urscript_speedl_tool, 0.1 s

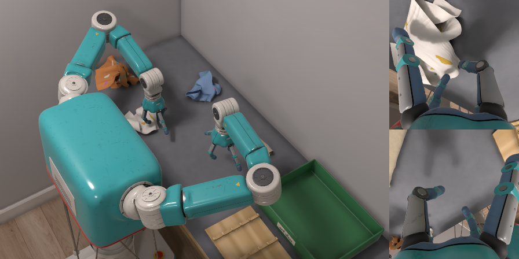R 120 1335 1044, 1 100 0, -82 1 -57, 50, tips 0 -32 123, 96 0 108, 0 32 123, -95 0 110. L -131 1434 1285, 0 100 0, 84 0 55, 29, tips 0 21 123, 92 0 112, 0 -21 123, -93 0 111. Base. Camera 1484, 1 76 65, 100 -2 0

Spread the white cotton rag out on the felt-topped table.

speedl(in_tool([0.000, 0.000, 0.000, 0.00, 0.00, 0.00]), a=5) # right
rq_move(153) # right
set_thumb([0.000, 0.000, 0.000]) # right
set_index([0.000, 0.000, 0.000]) # right
set_middle([0.000, 0.000, 0.000]) # right
set_ring([0.000, 0.000, 0.000]) # right
speedl(in_tool([-0.008, -0.001, 0.049, 0.00, 0.00, 0.00]), a=5) # left
rq_move(215) # left
set_thumb([0.000, -0.016, 0.000]) # left
set_index([0.000, 0.000, 0.000]) # left
set_middle([0.000, 0.011, 0.000]) # left
set_ring([0.000, 0.000, 0.000]) # left
set_base([0.000, 0.000, 0.00])
